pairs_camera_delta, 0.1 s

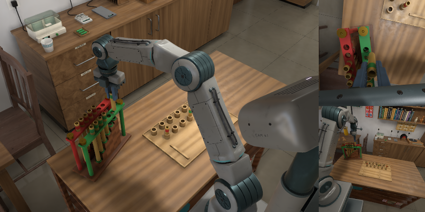R -184 -39 1193, 0 72 69, 88 32 -34, 16. Base. Camera 1119, 0 -72 -69

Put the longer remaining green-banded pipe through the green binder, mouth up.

position x=-22 y=+8 z=-2 rotation rx=+0.0 ry=-0.1 rz=+0.1 grip=-6 | base forward=+0 left=+0 turn_left=+0.0
